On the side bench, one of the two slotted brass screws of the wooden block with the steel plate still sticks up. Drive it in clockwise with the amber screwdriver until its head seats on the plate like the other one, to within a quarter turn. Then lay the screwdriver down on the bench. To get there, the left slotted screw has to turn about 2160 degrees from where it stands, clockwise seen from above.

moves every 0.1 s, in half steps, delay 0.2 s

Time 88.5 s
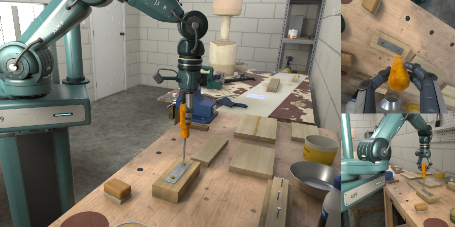C520 R512560412500600500494500600019t500483622i510518622m490515622e457483407

R497502500
R499504501
R499502501
hold
hold
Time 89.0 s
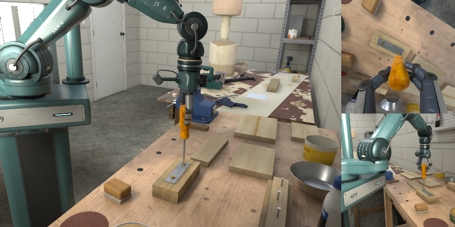C520 R512560412500600500494500600019t500483622i510518622m490515622e457484407

R496504502
R494508503500502500500
R494506503500518500500
R494506503500542500500
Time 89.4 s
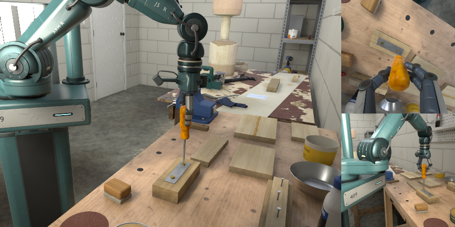C520 R512561412500600500494500600019t500483622i510518622m490515622e457484407

R496506502500570500500t500524488i500478491
R497506500500594500500
R497506500500606500500
R497506500500608500500e503506500
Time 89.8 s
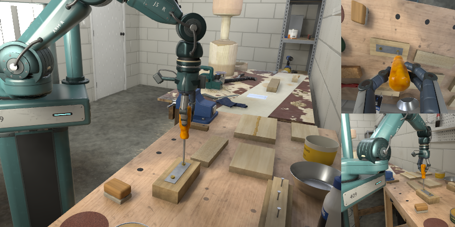C520 R511561412500600500532500595019t500483621i510518622m490515622e457483408

R496506499501608501500
R496506499503608500500
R497506500500608500500
R496506502500608500500
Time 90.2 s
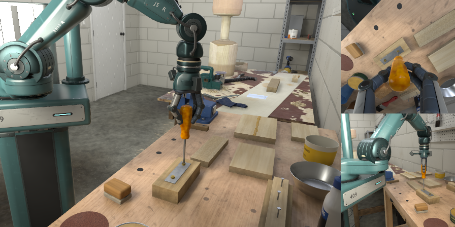C520 R511561412500600500590500544019t500483621i510518622m490515622e457483408

R496506502500608500500
R497506500500610500500
R496506499500610500500
R496506499501608501500
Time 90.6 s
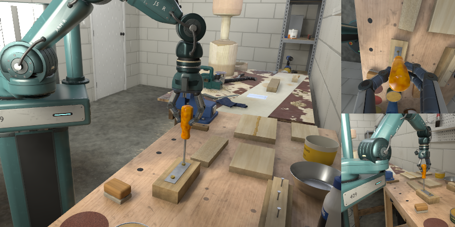C520 R511561413501600500594499466019t500483621i510518622m490515622e457482408

R497506500501608501500
R496506502500608500500
R496506502500608500500
R497506500501600501500
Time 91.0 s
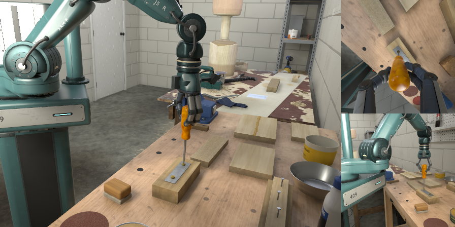C520 R511561412501600500541500409019t500483621i510518622m490515622e458481409

R497506500500552500500
R496504502500502500500
R494498500500482500500
R494492500500482500500
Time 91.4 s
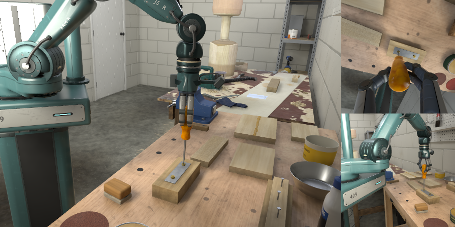C520 R511561412501600500492500400019t500483621i510518622m490515622e458480410

R494488503500480500500
R494486503500470500500
R494490500500436500500
R496494499500404500500
